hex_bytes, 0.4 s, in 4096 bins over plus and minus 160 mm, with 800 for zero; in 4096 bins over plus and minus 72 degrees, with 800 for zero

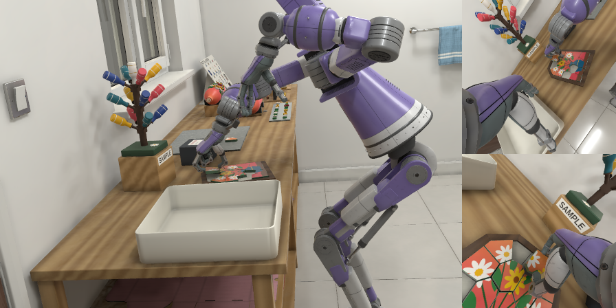R -120 532 1700, 10 100 2, -98 10 -19, 26, tips 17 19 107, 16 75 107, 6 45 62, -10 43 56. L 69 275 1454, 21 94 -25, 86 -30 -41, 96, tips 15 12 123, 21 -106 124, 4 -106 125, -12 -107 122. Base. Camera 560, -3 27 96, 99 11 0

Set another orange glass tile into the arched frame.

80C80A84D800800800E19800800800800800800800800800800800800800800800800800800000800800800800800800800800800800800800800800800
